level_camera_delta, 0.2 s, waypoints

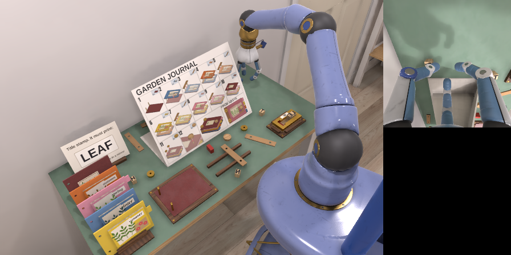R 164 830 1077, -1 100 -1, 14 -1 -99, 35, tips 0 -25 147, 22 13 147, -22 13 147. Base. Camera 908, -6 72 69, 100 8 0

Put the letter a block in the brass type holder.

R465509520501501500500t500500500i500500500m501499500 B500500500
